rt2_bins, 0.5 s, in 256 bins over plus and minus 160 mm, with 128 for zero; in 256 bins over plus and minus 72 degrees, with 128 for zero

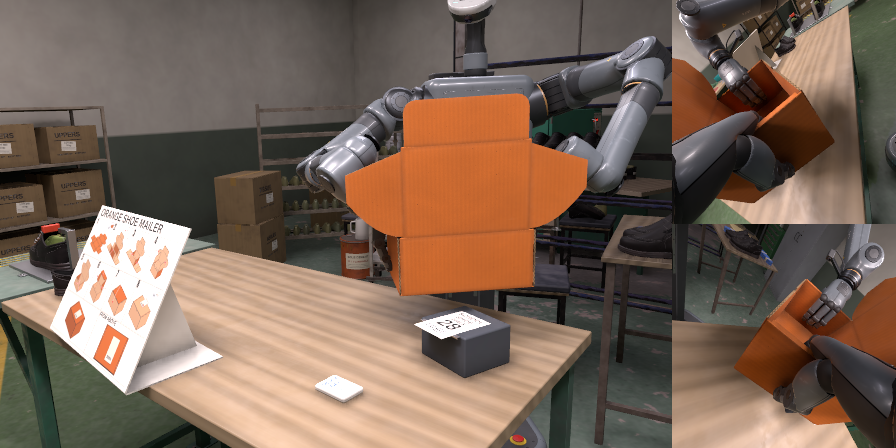R 526 -294 931, 0 1 -100, 0 100 1, 4, tips 17 37 123, 24 57 124, 6 58 124, -14 58 121. L 528 -48 938, -1 1 -100, 3 100 1, 4, tips 17 -37 123, 24 -58 124, 6 -58 124, -14 -58 120. Base. Camera 1567 -426 1239, -98 1 -21, 2 100 -4

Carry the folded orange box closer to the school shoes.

0 128 128 128 128 128 128 255 128 128 128 128 128 128 128 128 128 128 128 128 128 128 128 128 128 127 255 128 128 128 128 128 128 128 128 128 128 128 128 175 135 160
